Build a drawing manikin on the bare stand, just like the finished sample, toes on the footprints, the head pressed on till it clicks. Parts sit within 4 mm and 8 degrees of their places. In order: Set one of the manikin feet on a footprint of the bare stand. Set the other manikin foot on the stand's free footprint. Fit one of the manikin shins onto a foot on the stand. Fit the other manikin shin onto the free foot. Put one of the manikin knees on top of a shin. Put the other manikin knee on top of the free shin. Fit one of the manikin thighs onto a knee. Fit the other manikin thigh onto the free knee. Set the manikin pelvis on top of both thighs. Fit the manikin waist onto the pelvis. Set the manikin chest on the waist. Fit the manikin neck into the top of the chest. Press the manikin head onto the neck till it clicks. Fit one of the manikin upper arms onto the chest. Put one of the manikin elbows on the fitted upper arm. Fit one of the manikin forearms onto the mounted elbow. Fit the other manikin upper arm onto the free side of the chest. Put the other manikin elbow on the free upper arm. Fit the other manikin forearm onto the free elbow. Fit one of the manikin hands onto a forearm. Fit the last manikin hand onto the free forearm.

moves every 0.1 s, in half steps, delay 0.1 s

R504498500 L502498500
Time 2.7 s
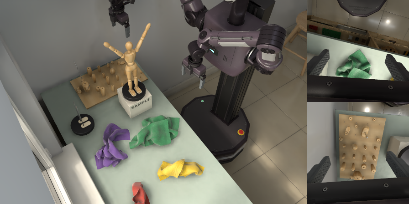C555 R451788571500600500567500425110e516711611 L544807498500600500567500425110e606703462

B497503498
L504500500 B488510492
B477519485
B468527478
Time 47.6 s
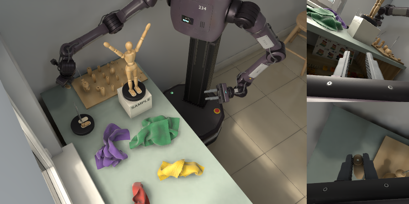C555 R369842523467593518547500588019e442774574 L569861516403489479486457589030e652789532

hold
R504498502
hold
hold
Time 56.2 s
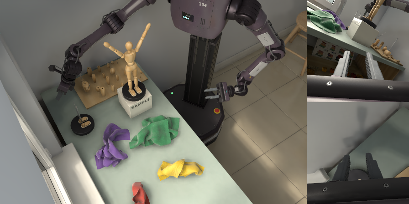C555 R372822487448584487509521597030e444773570 L569860516403488479486457589030e651788533

R491528533496532503500
R497524530496526503500
R501516521499516502500
hold
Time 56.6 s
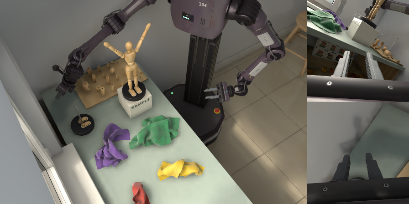C555 R370829494444583496530524592030e445775571 L569860516403488479486457589030e651788533

R503498504500502500500
R502498501
hold
hold
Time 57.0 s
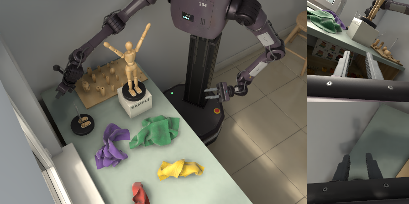C555 R370829494444583497532524592030e445775571 L569860516403488479486457589030e651788533

R502492501 L502496501
R504480502e501484498 L502482501e500484500
R504464502e501466498 L502466501e498466499
R502452501e501458498 L502454501e501456498
R501448503e499458497 L501450503e507452495
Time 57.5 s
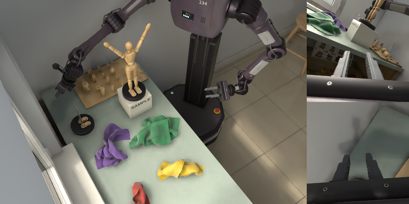C555 R370824494444583497531524592030e445769572 L569854516403488479486457589030e651781532

R504452502e499458497 L501452503e505456494
R502456501e499458497 L502458501e501460498
R502464501e501460498 L501464498e496464503
R501476503e501462498 L502476501e488474507
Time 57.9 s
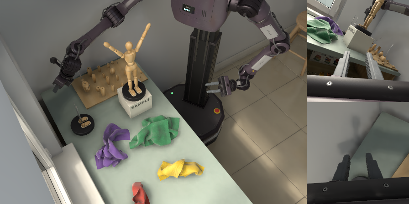C555 R370815494444583497531524592030e445762572 L569845516403489479486457589030e652774532

R503490504 Le490490506
hold
R502498501
hold
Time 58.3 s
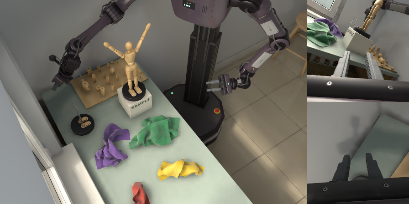C555 R370812494444583497531524592030e445758571 L569842516403488479486457589030e651770533

hold
R505506513499510502500
R507518528499520502500
R513528542498528499500
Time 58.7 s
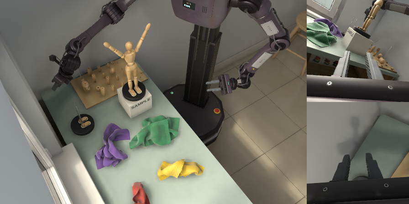C555 R370813496444583500536524590030e446759572 L569842516403488479486457589030e651770533

R520530552498534499500
R529534560501538498500
R535534566502538496500
R544534570502536492500
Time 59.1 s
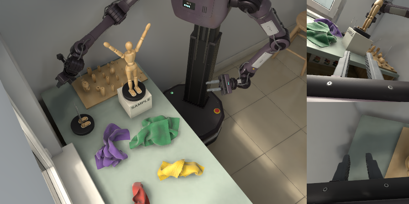C555 R375821508447583514559524577030e450764577 L569842516403488479486457589030e651770533

R549532574503536490500
R554534577505534489500
R560534578508534488500
R563534577508534488500
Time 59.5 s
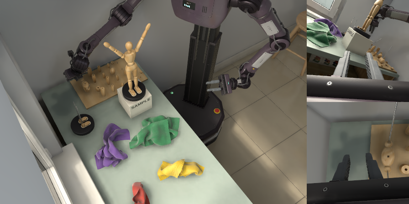C555 R384828522457586527577518561030e456770582 L569842516403488479486457589030e651770533

R563538577509534486500
R564542575511534487500
R561544571511530487500
R546540553508522488500
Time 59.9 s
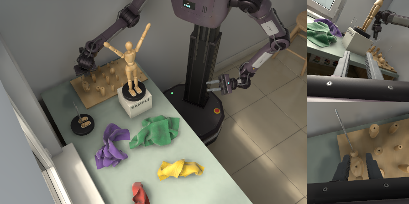C555 R398837539475587542591507540030e465777587 L569842516403488479486457589030e651770533

R529532532505512494500
R515516516504506497500
hold
R500498500
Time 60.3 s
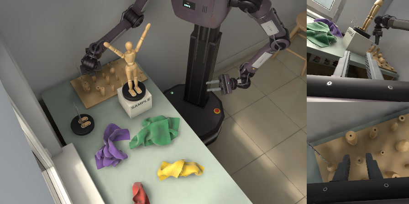C555 R405844547485586548596500529030e469779589 L569842516403488479486457589030e651770533

hold
R502502501
R501518503
R501534503
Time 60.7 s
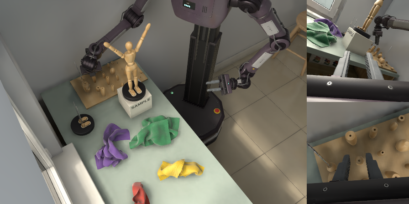C555 R405844547485586548596500529030e469779588 L569842516403488479486457589030e651770533

R501540503
R501538503
R502534501
R502526501
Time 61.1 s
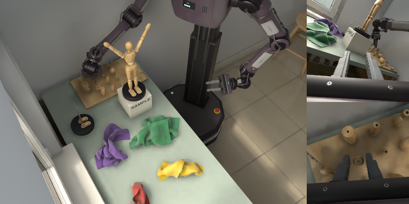C555 R405854547485586549596500529030e467778587 L569842516403488479486457589030e651770533

R502514501
R502504501
hold
R502498501498498499480
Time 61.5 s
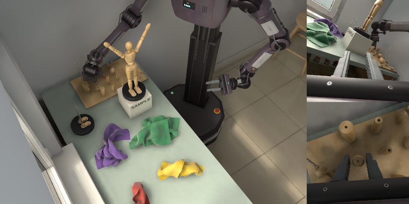C555 R405857547485586548596500529030e466778586 L569842516403488479486457589030e651770533

hold
R502498501500500500500
hold
hold
